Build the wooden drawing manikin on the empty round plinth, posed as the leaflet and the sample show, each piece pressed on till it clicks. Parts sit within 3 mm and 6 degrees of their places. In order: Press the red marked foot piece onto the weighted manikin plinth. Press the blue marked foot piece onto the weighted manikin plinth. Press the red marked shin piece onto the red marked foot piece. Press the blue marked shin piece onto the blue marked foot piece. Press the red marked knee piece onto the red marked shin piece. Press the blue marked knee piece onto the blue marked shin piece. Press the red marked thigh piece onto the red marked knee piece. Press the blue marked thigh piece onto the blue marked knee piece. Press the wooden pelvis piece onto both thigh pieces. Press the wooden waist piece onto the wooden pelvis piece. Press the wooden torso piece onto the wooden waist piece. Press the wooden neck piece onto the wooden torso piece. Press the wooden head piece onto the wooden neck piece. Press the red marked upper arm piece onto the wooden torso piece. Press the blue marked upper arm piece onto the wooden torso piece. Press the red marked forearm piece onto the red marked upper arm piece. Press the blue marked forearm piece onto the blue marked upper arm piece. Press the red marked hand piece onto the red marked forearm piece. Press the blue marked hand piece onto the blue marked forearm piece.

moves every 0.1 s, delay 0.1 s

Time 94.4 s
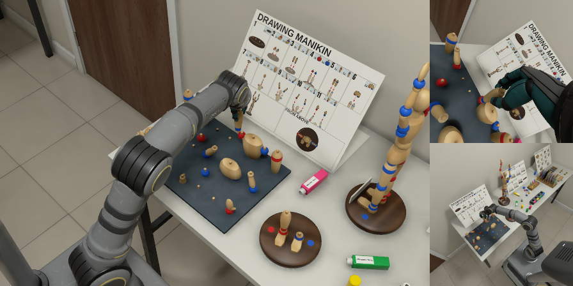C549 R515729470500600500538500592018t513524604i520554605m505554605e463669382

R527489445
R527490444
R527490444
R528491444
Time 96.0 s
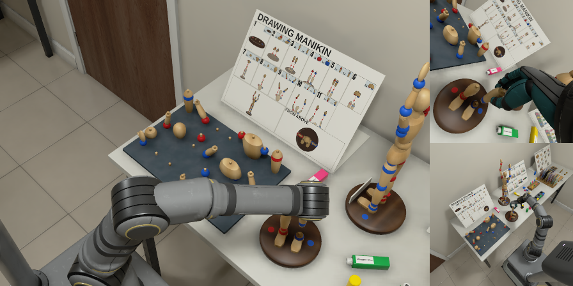C549 R546739404499600500538500592018t513524604i520554605m505554605e467669362

hold
hold
hold
R500500500501500500500
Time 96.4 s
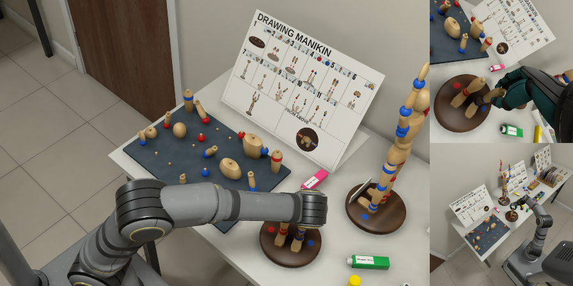C549 R547741404500600500538500592018t513524604i520554605m505554605e467669362

R499502499503500500500
R499504498505500500500
R499505499
R499505500
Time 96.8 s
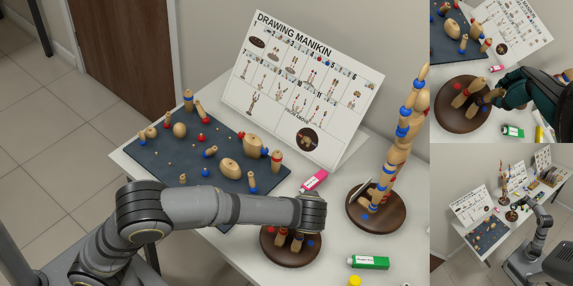C549 R546742403500600504538496592018t513524604i520554605m505554605e467669361

R500506500
R500506500t500508498m500496498
R500505500
hold
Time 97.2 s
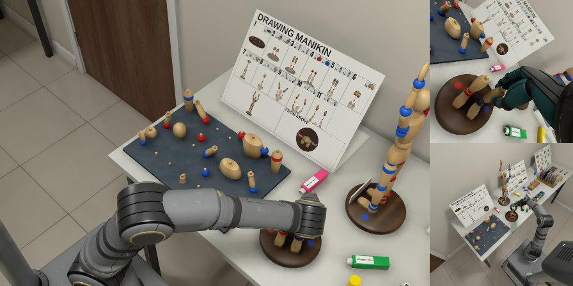C549 R546744403500600504538496592018t512524604i520554605m505554605e468670360

hold
hold
Rt500505499i500497499m500497499
R501501500t500501500i500499500m500499500
Rt500499500i500501500m500501500
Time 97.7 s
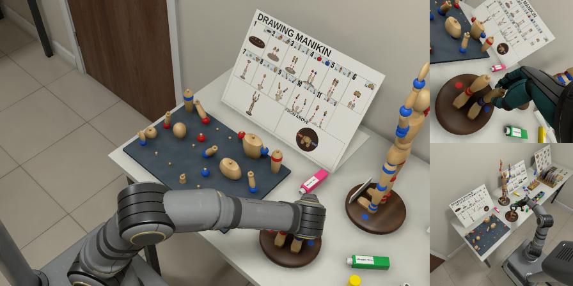C549 R546744403500600504538496592018t512523604i520554605m505554605e468670360

R501499500t500499500i500502500m500502500
R500497501t500501500i499500500m500500499
R500496501t500500499i500501500m500501500
R500495500t500499500i500501500
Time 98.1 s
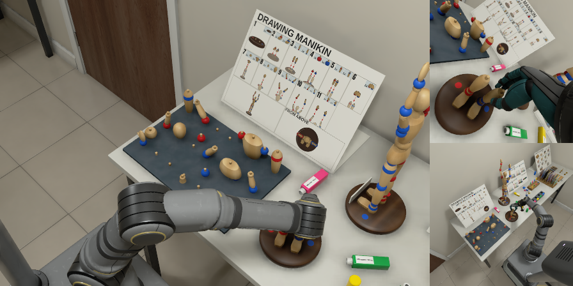C549 R546744403500600504538496592021t512522604i519555606m505555605e468669361

R500494500499500500500
R501494500t500501500
R500494500t501501500
R501495500499500501500i500499500
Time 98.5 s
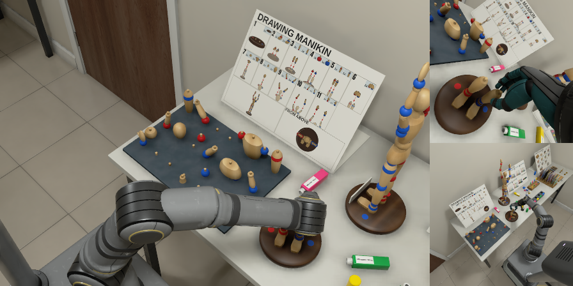C549 R546742403500600503538497592022t512522604i520556605m505556605e467669361

R500494500498500500500t501505499i500497499m500498499
R501494500t500503500i500496500m500497500
R500494500498500500500t500501500i500499500m500499500
R500495500t500498501
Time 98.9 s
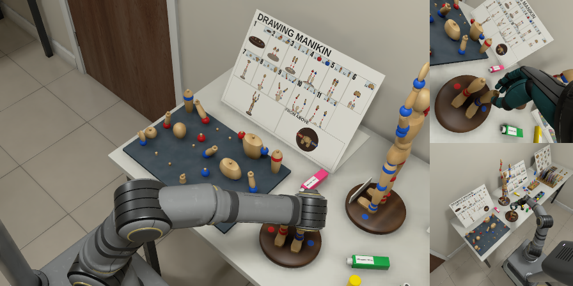C549 R546740403500600501538499592016t513525604i520553605m505554605e466669362

Rt500503500i500495500m500496500
Ri500495500
Rt500505500i500495500
R501501500t500504500i500496500m500496500
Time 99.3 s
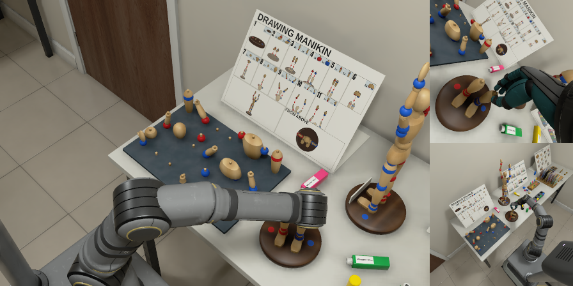C549 R546739403500600501538500592010t513527604i520549605m505551605e466669362

R501503500t500503500m500496500
R501505500t500501500i500499500m500499500
R500506501t500505499i500497499m500498499
R500507500t501509497i499495498m500498499
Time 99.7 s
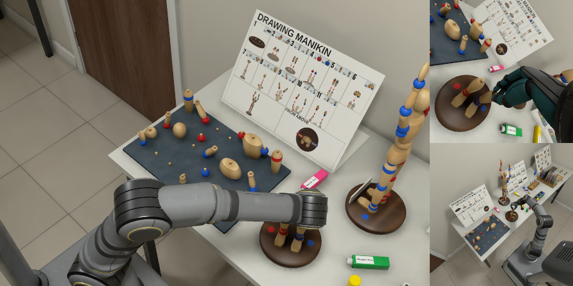C549 R546740403500600501538499592004t513530604i520546605m505547604e467669362

R500509500t501510496i499495498m500497499
R500511500t501509497
R500513500m500499500
R501501500500500500500
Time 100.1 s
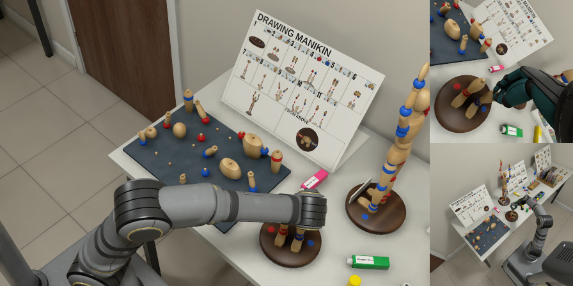C549 R546740403500600501538499592001t513532603i520546605m505545603e467669362

hold
hold
Rm500499500
R501501500
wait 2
R500501500499499500500t500503499i500498499
Rt500499500i500501500m500501500
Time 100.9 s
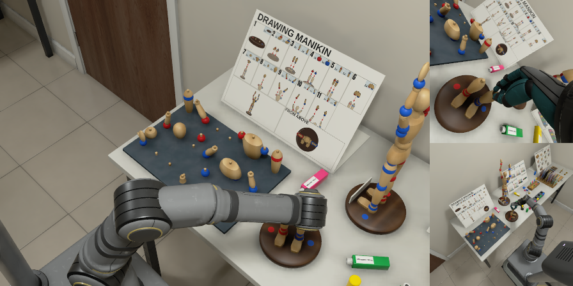C549 R546740403500600501538499592001t513532603i520547605m505544603e467669362

hold
Rt500498500i500502500m500502500
Rt500497500i500503500m500503500
Rt500495500i500505500m500505500
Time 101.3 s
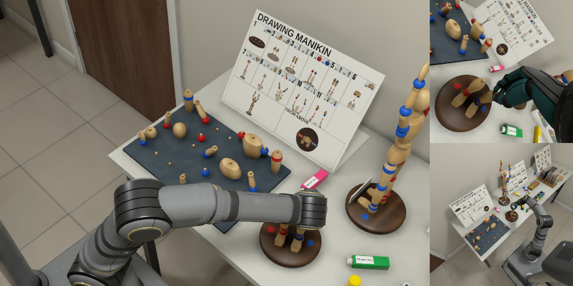C549 R546740403500600501537499593004t513530603i520548605m505546603e467669362

Rt500488500i501513500m500514501
Rt500488501i500517500m500518502
Rt500491501i500510500m500519502
Ri499503500m500507501
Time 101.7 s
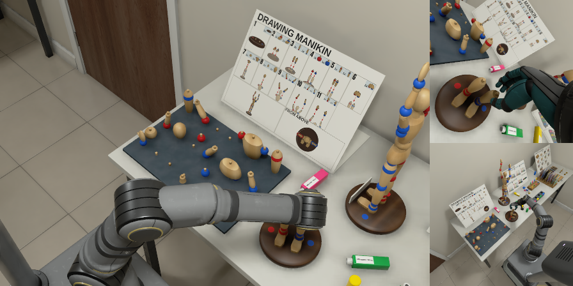C549 R546740403500600501537499593032t513519604i520563605m505563605e467669362

Rm500499500
Rt500498500i500500501m500497500
R499493502
R496483506
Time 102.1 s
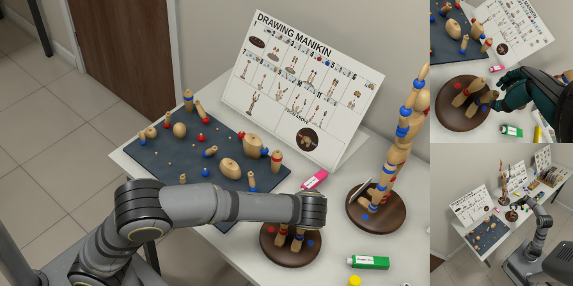C549 R546739404500600501538499593034t512516604i520563606m505563605e466669362

R487478518
R477481532500499501500
R468490544500498501500
R464499550
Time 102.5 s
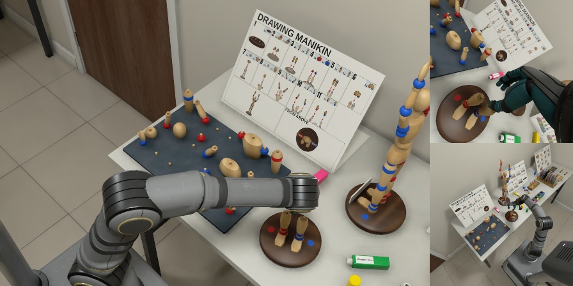C549 R539733413500600501537500593034t512516604i520563606m505563605e460666365

R462505551500498500500
R462509551500498500500
R462510551500497500500
R463510551
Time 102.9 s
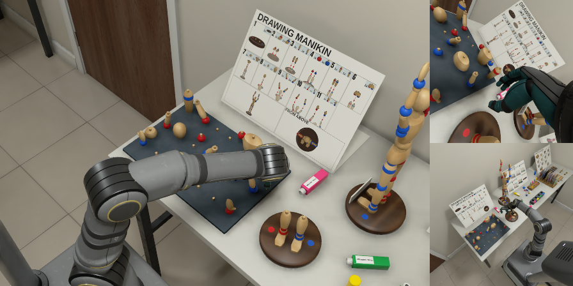C549 R523736434500600500534500594034t512516604i520563606m505563605e455664370

R463510551500497500500
R463511551
R463511552500497500500
R463510551
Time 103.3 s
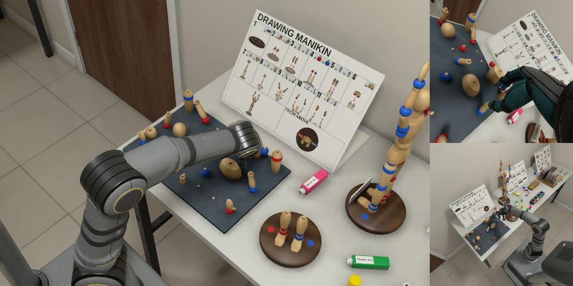C549 R511740451500600500531500595034t512516604i520563606m505563605e455665373

R462510551500497500500
R462510551
R463512551500498500500
R464515550500498500500
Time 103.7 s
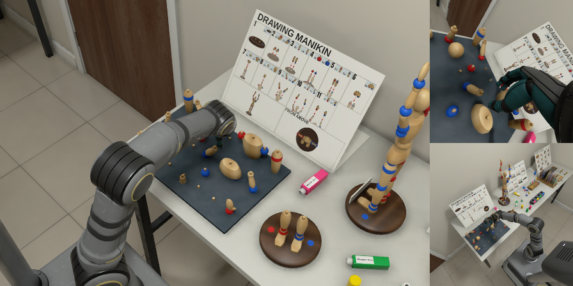C549 R498744470500600499529501596034t512516604i520563606m505563605e458667381

R466522546500498500500
R470529541501498500500
R478531529
R488529516
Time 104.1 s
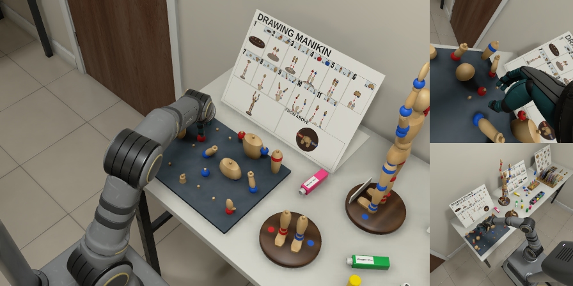C549 R486755486500600499526501597035t512516604i520563606m505563605e460672393

R496520505
R500511500500500500500
hold
hold
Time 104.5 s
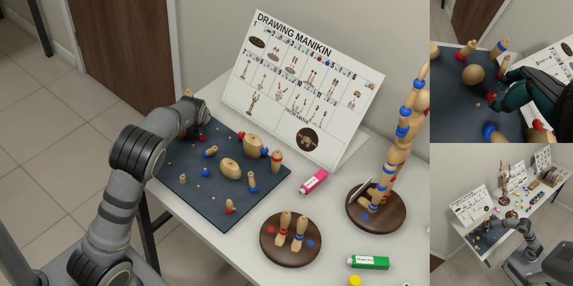C549 R485759486500600499526501597035t512516604i520563606m505563605e461673396

hold
R502506501501500500500
R503513501
R503517501501500500500
R502515500
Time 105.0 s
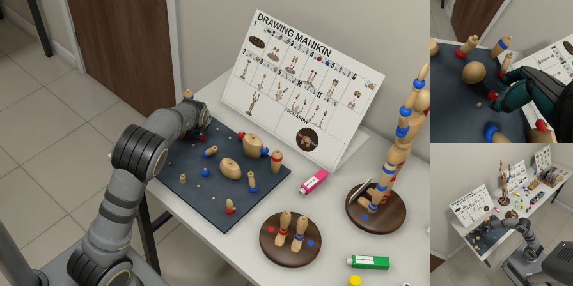C549 R486763487500600500526500597035t512516604i520563606m505563605e462675397

R500510500
hold
hold
Rt500503500i500495499m500498500
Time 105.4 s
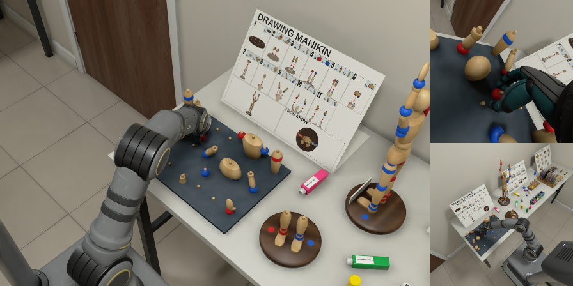C549 R486765487500600500526500597035t512516604i520563606m505563605e462676398

Rt500505500i500493499m500496500
Ri500494500
Rt500504500i500496500m500496500
Rt500504500i500496500m500496500
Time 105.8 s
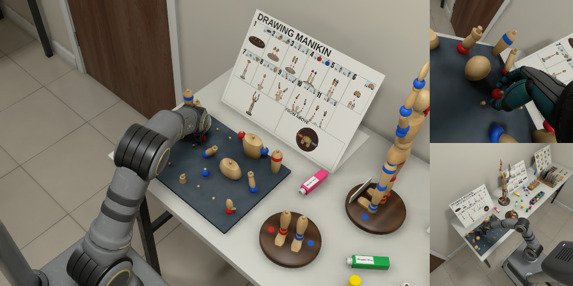C549 R486765487500600500526500597024t513521604i520556605m505558605e462676398

Rt500504500i500495500m500496500
Rt500504500i500495500m500496500
Rt500499500i499500500m500496500
Rm500496501
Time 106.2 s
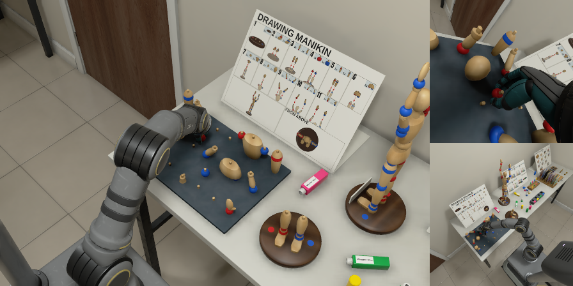C549 R486765487500600500526500597020t512522605i520554606m505554605e462676398

Rt500503499i499497499m500501500
R501498499t501507498i500496499m500501499
R501489499t501507499m500501499
R502477498m500499499
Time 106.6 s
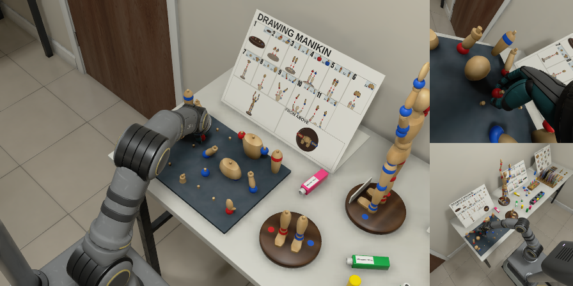C549 R486763487500600500526500597018t512523604i520553605m505555605e462675397

R505462492m500499500
R511454484500501500500
R518454472500502500500i499496499
R525461462
